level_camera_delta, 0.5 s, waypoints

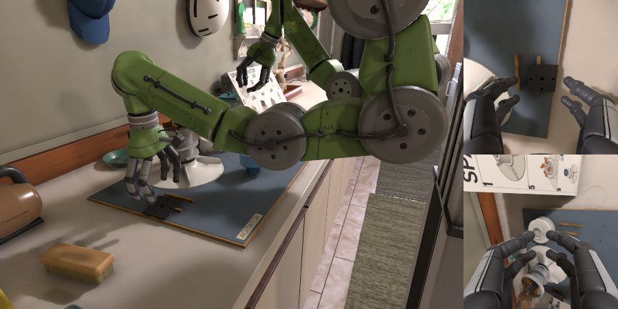R 50 151 1046, -41 88 22, 79 47 -41, 17, tips 18 -17 146, 18 16 147, -18 16 146, -18 -16 146. L -179 311 621, 5 99 9, -43 10 -90, 73, tips 19 44 147, 18 -44 146, -18 -44 147, -18 44 147. Base. Camera 1299, -1 36 93, 100 3 0

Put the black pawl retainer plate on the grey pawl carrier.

R500500500500500500501t500500500i500501500m500500500r500500500 L500544500510501495500t500500500i500500500m500500500r500500500 B500500500
